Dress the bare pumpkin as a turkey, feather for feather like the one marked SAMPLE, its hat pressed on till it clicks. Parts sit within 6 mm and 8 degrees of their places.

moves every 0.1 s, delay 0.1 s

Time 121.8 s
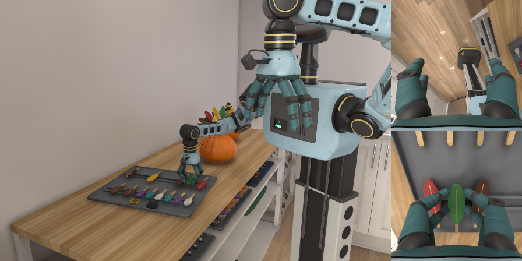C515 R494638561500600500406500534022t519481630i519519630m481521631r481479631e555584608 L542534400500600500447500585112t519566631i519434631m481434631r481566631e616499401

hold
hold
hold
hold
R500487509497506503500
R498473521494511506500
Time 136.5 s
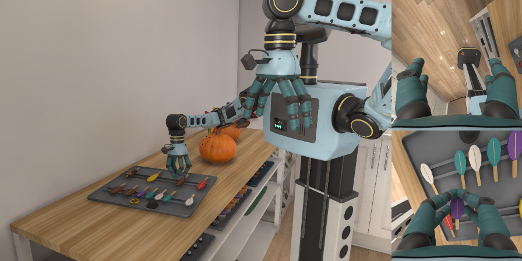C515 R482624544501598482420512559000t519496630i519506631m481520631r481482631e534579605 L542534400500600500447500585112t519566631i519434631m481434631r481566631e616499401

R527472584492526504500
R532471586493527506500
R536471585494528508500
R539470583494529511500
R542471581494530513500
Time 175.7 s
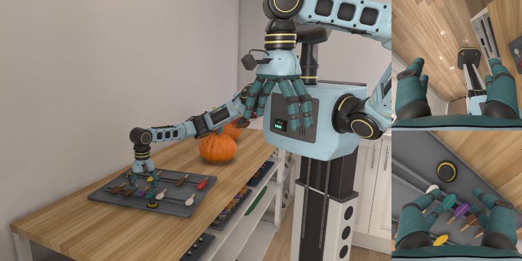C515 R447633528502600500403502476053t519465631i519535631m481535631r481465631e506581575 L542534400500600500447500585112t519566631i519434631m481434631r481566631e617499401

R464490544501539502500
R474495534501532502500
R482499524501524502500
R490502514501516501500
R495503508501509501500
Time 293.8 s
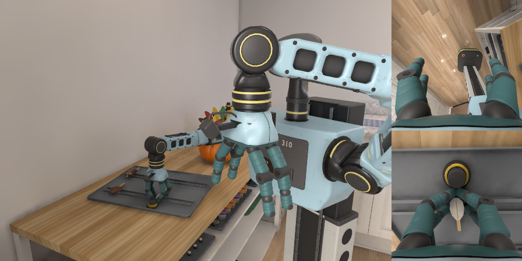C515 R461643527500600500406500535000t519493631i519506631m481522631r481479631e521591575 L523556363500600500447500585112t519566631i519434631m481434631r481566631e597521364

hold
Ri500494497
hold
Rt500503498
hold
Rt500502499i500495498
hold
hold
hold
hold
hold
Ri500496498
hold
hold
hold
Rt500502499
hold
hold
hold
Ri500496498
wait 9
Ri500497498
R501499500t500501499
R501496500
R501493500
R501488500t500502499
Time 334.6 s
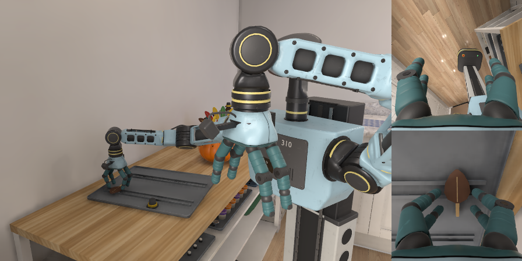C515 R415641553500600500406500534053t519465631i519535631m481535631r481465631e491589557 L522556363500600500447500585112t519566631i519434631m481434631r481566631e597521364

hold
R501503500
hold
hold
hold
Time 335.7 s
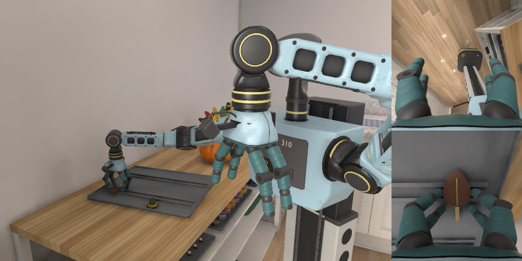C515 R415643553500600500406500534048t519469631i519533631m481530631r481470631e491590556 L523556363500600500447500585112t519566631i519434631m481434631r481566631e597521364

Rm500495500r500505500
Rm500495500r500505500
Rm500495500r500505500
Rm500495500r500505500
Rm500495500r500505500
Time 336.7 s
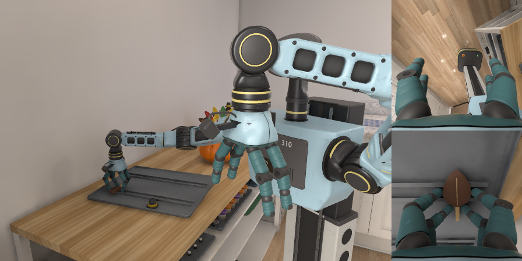C515 R415643553500600500406500534050t519468631i519534631m481516631r481485631e491590556 L523556363500600500447500585112t519566631i519434631m481434631r481566631e597521364

Rm500495500r500505500
Rm500495500r500505500
Rm500498500r500503500
Rt500508498i500487498m500489495r500511495
Rt500517496i500475494m500478488r500522488
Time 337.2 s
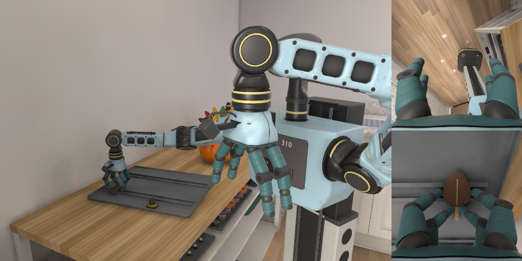C515 R415643553500600500406500534050t519468631i519534631m481511632r481489632e491590556 L523556363500600500447500585112t519566631i519434631m481434631r481566631e597521364

Rt500522493i500467488m500470480r500530480
R502498499i500468489m500471481r500529481
R502496499t500520494m500471482
R502492499t500514497i500477493m500479488r500521488
R502488500t500513497i500478494m500479489r500520489
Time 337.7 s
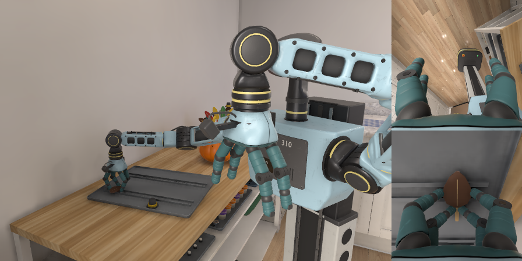C515 R415643553500600500406500534043t519471630i519531631m481509630r481491630e491590556 L523556363500600500447500585112t519566631i519434631m481434631r481566631e597521364

R502484500
R502481500
R501481500
R501486500
R502492500
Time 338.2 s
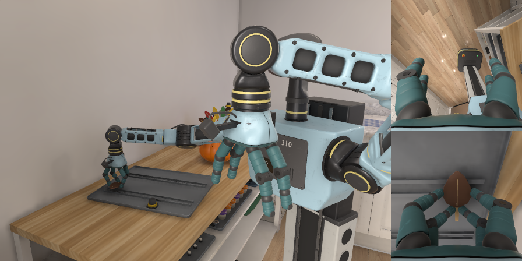C515 R415637553500600500406500534044t519471630i519531631m481509631r481491630e491588557 L523556363500600500447500585112t519566631i519434631m481434631r481566631e597521364

hold
hold
hold
R502497499 L502498500
R501494499e499493500 L502495500e499496500
R501488499e499487500 L502489500e499490500
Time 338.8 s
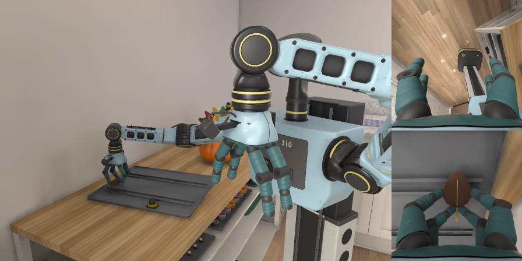C515 R415636553500600500406500534044t519471630i519531631m481509631r481491630e491587557 L523556363500600500447500585112t519566631i519434631m481434631r481566631e597521364

R501482500e499481500 L502483499e499483500
R502476500e499477499 L502477499e498477500
R502470500e499473499 L502471499e498473500
R502464500e499470499 L502465500e497470501
R502465500e499470499 L502466500e497470501
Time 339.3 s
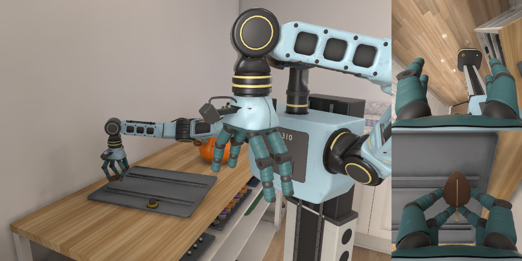C515 R415629553500600500406500534044t519471630i519531631m481509631r481491630e491580558 L523549363500600500447500585112t519566631i519434631m481434631r481566631e597514364

R502467500e499471499 L502468500e498470501
R502469500e499471499 L502470500e498471500
R502470500e499471499 L501471499e498471500
R502469500e499471499 L502470499e498471500
R502470500e499471499 L502471499e499471500
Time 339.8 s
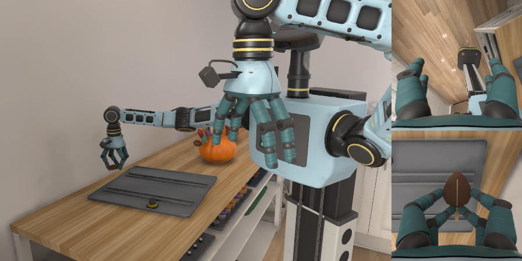C515 R415616553500600500406500534044t519471630i519531631m481509631r481491630e491569558 L523536363500600500447500585112t519566631i519434631m481434631r481566631e597503364

R502470500e499471499 L502471500e499471500
R502470500e499471499 L502470500e499470500
R502469499e499470499 L502470500e498470500
R502468499e499470499 L502469500e498470501
R501470499e499472499 L502471499e498471500
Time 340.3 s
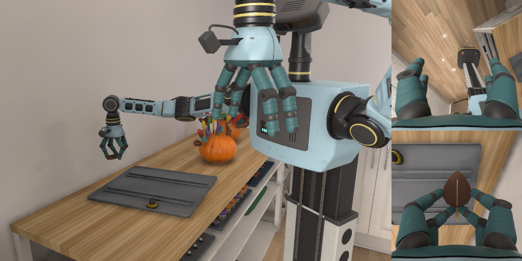C515 R415605553500600500406500534044t519471630i519531631m481509631r481491630e491557558 L523525363500600500447500585112t519566631i519434631m481434631r481566631e597491364

R502471500e499472498 L502472499e499472500
R502472500e499472498 L502473499e499472500
R502471500i501477493m500480489r500519490e499472499 L502472500e499471500
R502470500e499472499 L502471500e498471500
R502470500e499472499 L502471500e498471500
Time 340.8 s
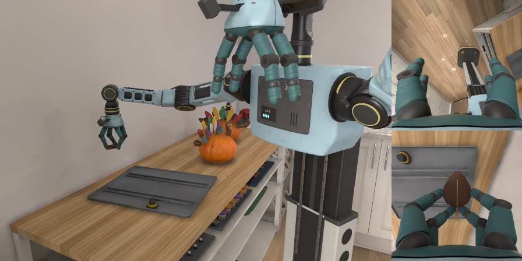C515 R415594553500600500406500534044t519471630i519531631m481509631r481491630e491546558 L523514363500600500447500585112t519566631i519434631m481434631r481566631e597480364

R502470499e499472499 L502471500e498471500
R502471499e499472498 L502472499e499471500
R502474499e499472498 L502475499e499472499
R502479500e499476498 L502480499e500476498
R502486500e499484498 L502487500e499483499
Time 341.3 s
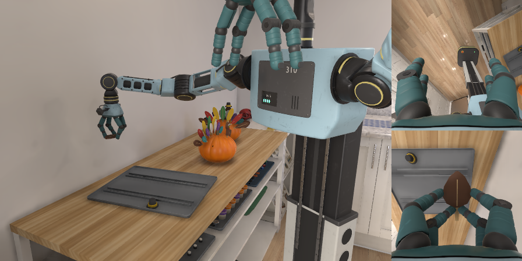C515 R415583553500600500406500534044t519471630i519531631m481509631r481491631e491535558 L522503363500600500447500585112t519566631i519434631m481434631r481566631e597469364

L502493500
hold
hold
hold
hold
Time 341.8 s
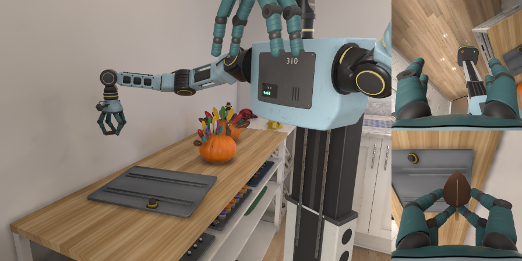C515 R415579553500600500406500534044t519471630i519531631m481509631r481491631e491531557 L522500363500600500447500585112t519566631i519434631m481434631r481566631e597465364

R503492502491502501500
R505487505482505501500
R511487509472508501500
R516492512466509502500
R521498513466509504500t499514497i501475492m501478488r501521489
R524502514468508506500t499517496i501472491m501476486r501523487
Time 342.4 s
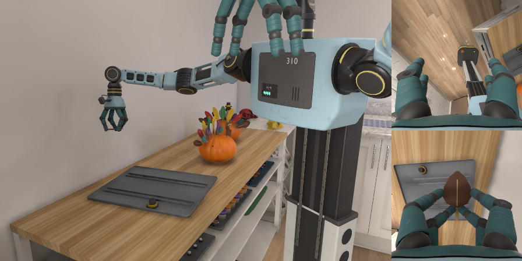C515 R417577554499597477408508539044t519471630i519531631m481509631r481491631e494530561 L522500363500600500447500585112t519566631i519434631m481434631r481566631e597465364

R530507516470507509500t500519495i501469489m501473484r501526485
R537512519472506512500t500520495i501468488m501472483r501527484
R549520525475506517500i501468488m501472483r501527484
R561527531480506522500i501468488m501472483r501527484
R571532536487507528500
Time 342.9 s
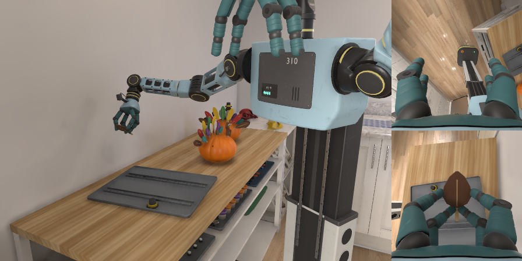C515 R427580559484578440410514542043t519471630i519530631m481509630r481491630e509540568 L522500363500600500447500585112t519566631i519434631m481434631r481566631e597465364

R577535538494507531500
R579536537501508534500
R579537535507509535500
R578538534511511535500
R577538533513513535500
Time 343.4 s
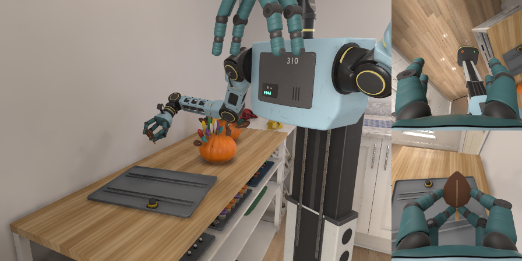C515 R454592573449558436416481550043t519471630i519530631m481509630r481491630e543561562 L523499364500600500447500585112t519566631i519434631m481434631r481566631e597465364

R577537533515516535500
R577537533516519535500
R576536533518523533500
R575534533519527531500
R572531533521533527500
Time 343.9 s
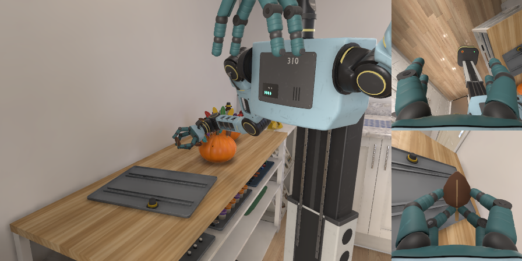C515 R483605588415535461448437557043t519471630i519530631m481509630r481491630e563570543 L523500363500600500447500585112t519566631i519434631m481434631r481566631e596465364

R568527533521537523500
R559522531521540518500
R549516528519541513500
R537511524517538509500
R527507520514534506500
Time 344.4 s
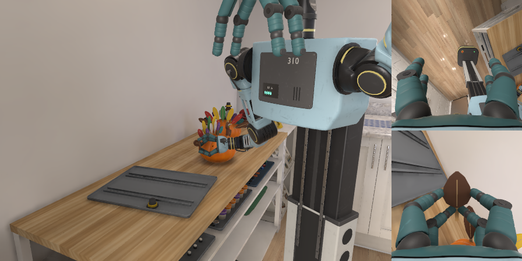C515 R508614604401509513498412548043t519471630i519530631m481509630r481491630e564574528 L523500363500600500447500585112t519566631i519434631m481434631r481566631e597465364

R516504517510526504500
R508503514507520502500
R503503510
R500502505502507501500
Rt500517495i501472490m501476486r501523487
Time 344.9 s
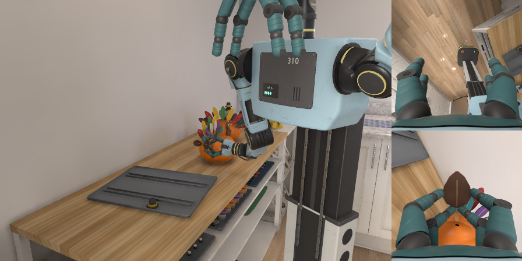C515 R516615612412500547517407532043t519471630i519530631m481509630r481491630e560577520 L523500363500600500447500585112t519566631i519434631m481434631r481566631e597465364

Rt500513497i501477493m501481490r501518491
Ri501477493m501481490r501518491
Ri501477493m501481490r501518491
Ri501477493m501481490r501519491
hold
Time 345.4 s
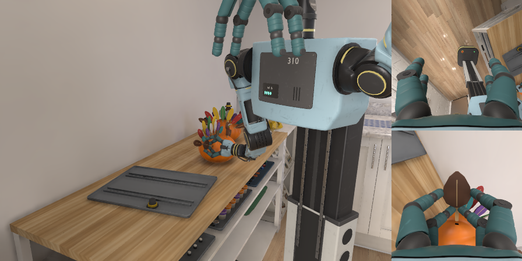C515 R516615612413499549518407531044t519470630i519530631m481509630r481491631e559578519 L523500363500600500447500585112t519566631i519434631m481434631r481566631e597465364

hold
hold
hold
R499501501
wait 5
R502500501499500500500
R504500503
R505501505499500499500
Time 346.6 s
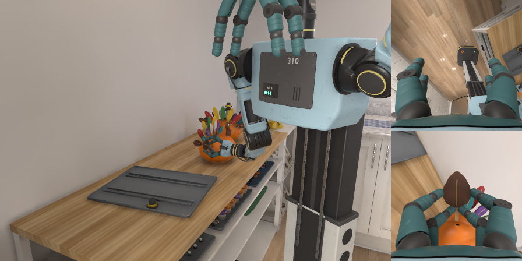C515 R516615612413499549519407531044t519470630i519530631m481509630r481491631e558578520 L523500363500600500447500585112t519566631i519434631m481434631r481566631e597465364

R505502506
R504503506
R504503507
R504503507
R504503507
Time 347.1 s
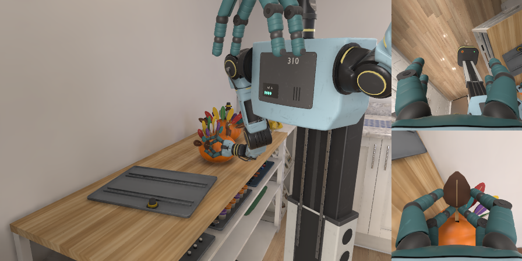C515 R517616614413500549518407532044t519470630i519530631m481509630r481491631e559577522 L523500363500600500447500585112t519566631i519434631m481434631r481566631e597465364

R504503507
R504503507t500514497i501476492m501480490r501520490
R504503507t500515497i501475492m501479489r501521489
R504503507i501476492m501480490r501520490
R504503508i501475492m501479489r501521489
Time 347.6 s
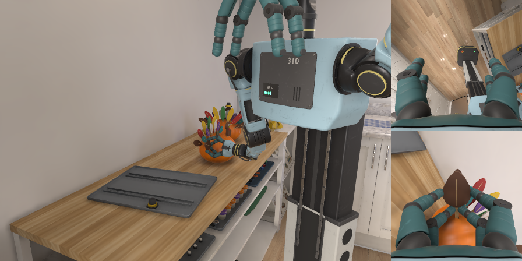C515 R519617617413500549518407531044t519470630i519530630m481509631r481491631e559577526 L523500363500600500447500585112t519566631i519434631m481434631r481566631e597465364

R504503508t499516496i501475492m501479489r501521489
R504504507t499514497i501477493m501481491r501519491
R504503506i501477493m501481491r501519491
Rt500514497i501477493m501481491r501519491
hold
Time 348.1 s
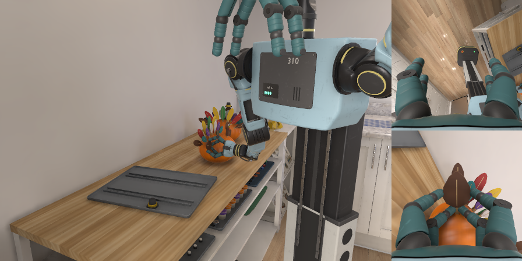C515 R520618619413500549518407531044t518470630i519530630m481510631r481491631e559576530 L523500363500600500447500585112t519566631i519434631m481434631r481566631e597465364

hold
hold
hold
hold
hold
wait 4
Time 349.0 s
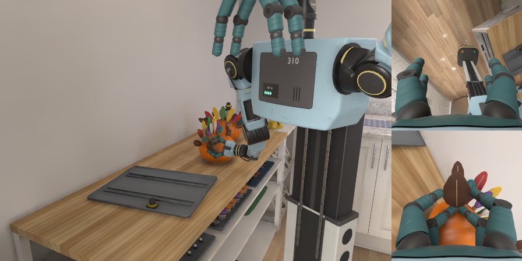C515 R520619620413500549518407532044t518470630i519530630m481510631r481491631e559576531 L523500363500600500447500585112t519566631i519434631m481434631r481566631e597465364

hold
hold
Rt500513497i501478493m501482491r501518491
Rt500506499i500489498m500491496r500509496
Rt500499500i500501500m500501500r500499500
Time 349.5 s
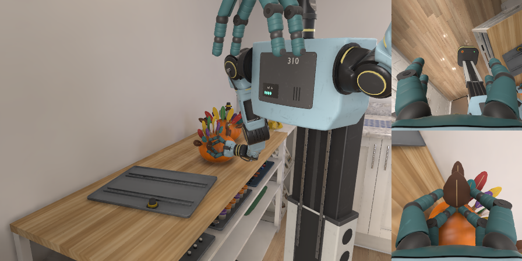C515 R520619620413500549518407532044t518470630i519530630m481510631r481491631e559576531 L523500363500600500447500585112t519566631i519434631m481434631r481566631e597465364

Rt500498500i500502500m500502500r500498500
Rt500496500i500504500m500504500r500496500
Rt500490500i500510500m500517499r500483499
Rm500524499r500476499
Rt500495501i500504501m500519500r500480500
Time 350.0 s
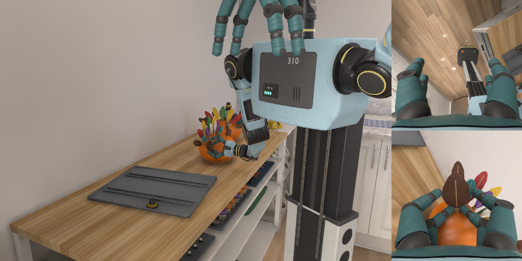C515 R520619620413500549518407532054t518465631i519535631m481516631r481485631e559576531 L523500363500600500447500585112t519566631i519434631m481434631r481566631e597465364

Rt500503500i500497500r500489500
R502500500t500506500i500494500
R504500499m500501500
R508500497t500503500
R512500494m500499500r500501500
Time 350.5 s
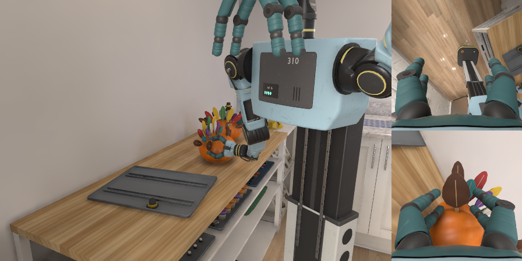C515 R521619620413500549518407532055t518464631i519536631m481534631r481466631e559576531 L523500363500600500447500585112t519566631i519434631m481434631r481566631e597465364

R517500486503495497500t500507500i500490500m500495500r500505500
R521499474506488491500t500505500i500495500
R516498464511478485500t500505500i500495500m500495500r500505500
R506497458515469480500t500505500i500495500m500495500r500505500
R493496456518462479500t500501500i500498500m500498500r500502500
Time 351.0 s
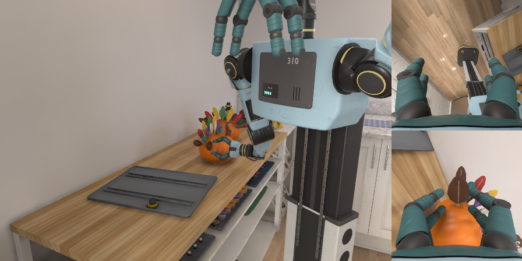C515 R526619613409505541508404528043t518470631i519530631m481530631r481470631e564575528 L523500363500600500447500585112t519566631i519434631m481434631r481566631e596465364

R481496457519458479500t500507499i500489498m500489498r500511498
R472497458520456480500t500501500i500499500m500499500r500501500
R465497459521455482500t500507499i500490498m500490498r500510498
R460497459523454483500t500499501i500502501m500502501r500498501
R455497459524454485500
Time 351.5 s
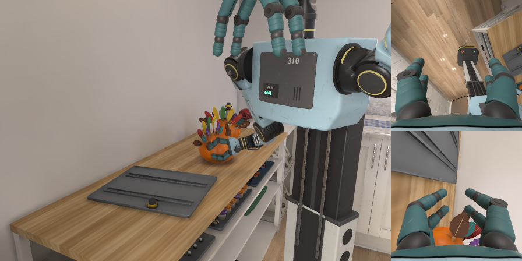C515 R519618595404527494473404497030t518476631i519522630m481523631r481477631e571571529 L523500363500600500447500585112t519566631i519434631m481434631r481566631e597465364

R452497458525454486500m500504501
R448497457525455487500
R445497455525454489500
R443498452525454491500i500501500
R441498449525454494500
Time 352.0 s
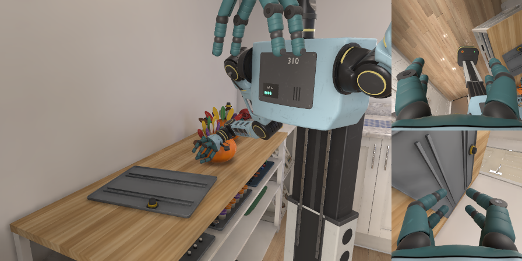C515 R501617578428552455472418449033t518475631i519524631m481525631r481476631e570570535 L523500363500600500447500585112t519566631i519434631m481434631r481566631e597465364

R439499445525454497500
R440500441526454501500
R441501437526454505500
R446503434526456511500
R451505432526457515500
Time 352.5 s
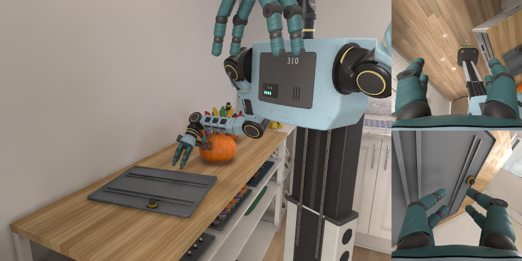C515 R479618556463573443511442419034t518475631i519525631m481525631r481475631e560571542 L523500363500600500447500585112t519566631i519434631m481434631r481566631e597465364

R458506433525459519500
R465508435524462521500
R473509440521466522500e491506492
R481511447518471520500e495505490
R487513457514477516500
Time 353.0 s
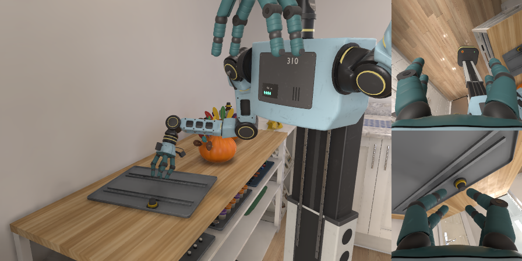C515 R463622531474584453564478426034t518475631i519525631m481525631r481475631e552573543 L523500363500600500447500585112t519566631i519434631m481434631r481566631e597465364

R490514467510482512500
R494512478506488508500
hold
hold
hold
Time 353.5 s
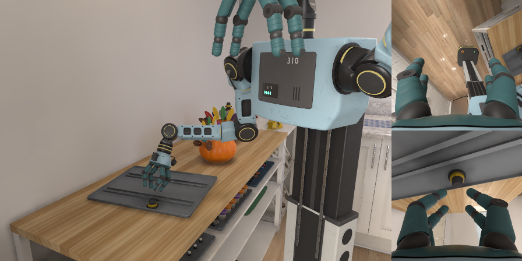C515 R459627518471586458582499442034t518475631i519525631m481525631r481475631e551574541 L523500363500600500447500585112t519566631i519434631m481434631r481566631e597464364

R501500500
hold
hold
R499507498501501500500
R497514495
R496520492
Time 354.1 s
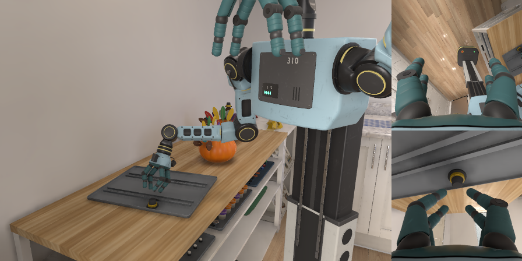C515 R458628518471586459582500443034t518475631i519525631m481525631r481475631e551574540 L523500363500600500447500585112t519566631i519434631m481434631r481566631e597464364

R495521490
R496519491
R497516492
R497512495
R498508496
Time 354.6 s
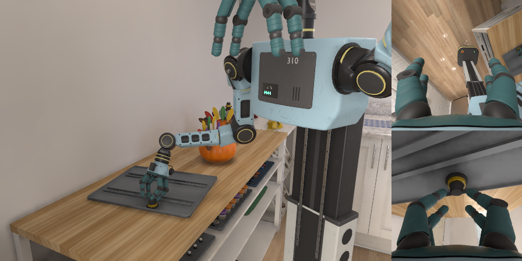C515 R456636514471587459582500442034t518475631i519525631m481525631r481475631e548575538 L523500363500600500447500585112t519566631i519434631m481434631r481566631e597464364

R499505498
hold
hold
hold
R501500500t500506500i500495500m500495500r500506500
hold
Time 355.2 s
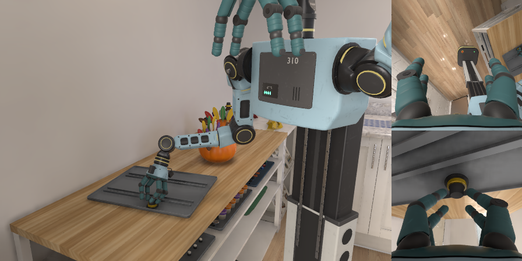C515 R456638513471587459582500442034t518475631i519525631m481525631r481475631e547576537 L523500363500600500447500585112t519566631i519434631m481434631r481566631e597464364

Rt500506500i500495500m500495500r500506500
Rt500506500i500495500m500495500r500506500
Rt500504500i500495500m500495500r500506500
Rt500501500i500499500m500495500r500506500
Rt500500499m500495500r500506500
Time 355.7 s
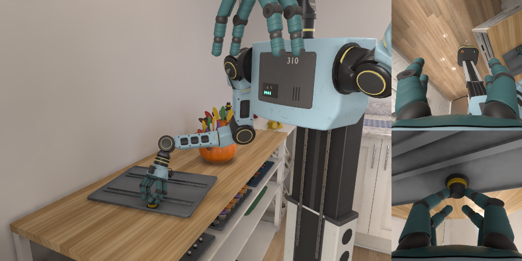C515 R456638513471587459582500442022t518482632i519520632m481517631r481485631e547576537 L523500363500600500447500585112t519566631i519434631m481434631r481566631e597464364

Ri500500499m500495500r500506500
Rm500495500r500506500
Rm500495500r500506500
Rm500495500r500505500
Rm500495500
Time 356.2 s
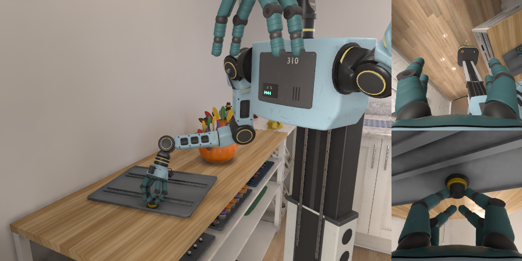C515 R456638513471587459582500442024t518481631i519521631m481510631r481493632e547576537 L523500363500600500447500585112t519566631i519434631m481434631r481566631e597464364

Rm500495500
Rt500508497i500488496m500489495r500512494
Rt500516493i500476490m500479487r500523486
Rt500521490i500468484m500471480r500531478
Rm500472481
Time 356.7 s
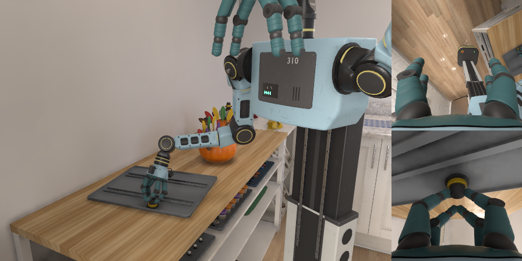C515 R456638513471587459582500442020t518484630i519519631m481506631r481496631e547576537 L523500363500600500447500585112t519566631i519434631m481434631r481566631e597464364

R501496501t500519492r500529480
R501493501
R501488501e501501499
R501485500
R501482500
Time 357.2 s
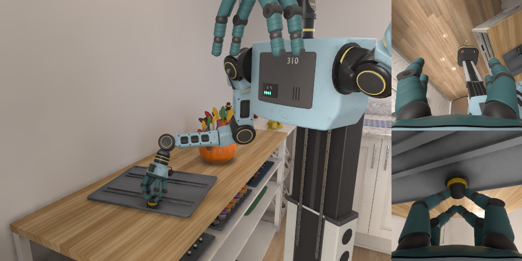C515 R456635514471587459581500442019t518484630i519519631m481506630r481496631e547576537 L523500363500600500447500585112t519566631i519434631m481434631r481566631e597464364

R501482500
R501486500
hold
hold
hold
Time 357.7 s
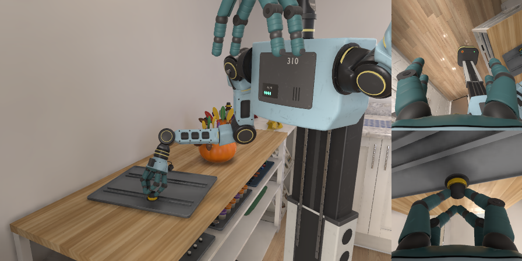C515 R456630513471587459582500442019t518484630i519519631m481506630r481496631e548576538 L523500363500600500447500585112t519566631i519434631m481434631r481566631e597465364

hold
R504490512500503500500
R508481525500507499500
R515475544500511499500e521492510
R522474558499514499500e527490511
R528475568499517500500e532488510
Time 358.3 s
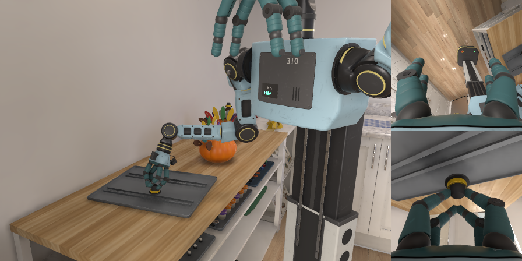C515 R458625521468587462577500436019t518484630i519519631m481506630r481496631e551574540 L523500363500600500447500585112t519566631i519434631m481434631r481566631e597465364

R531475574499519500500e534486510
R535474576500520499500e534485508
R537474576500521499500e532485506
R539474575500523499500e530485504
R540473574500524499500e528485503
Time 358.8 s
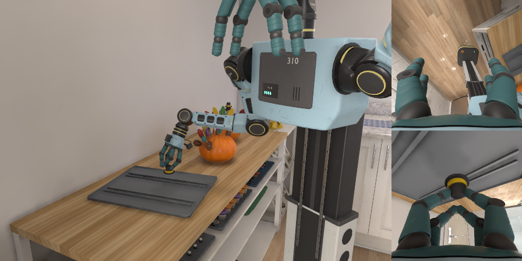C515 R470615550460587470558498419019t518484630i519519631m481506630r481496631e564569543 L523500363500600500447500585112t519566631i519434631m481434631r481566631e597465364

R542472573500524499500e526485502
R544471572500525499500
R546470571500525499500
R547470570500526499500
R548469568500527500500
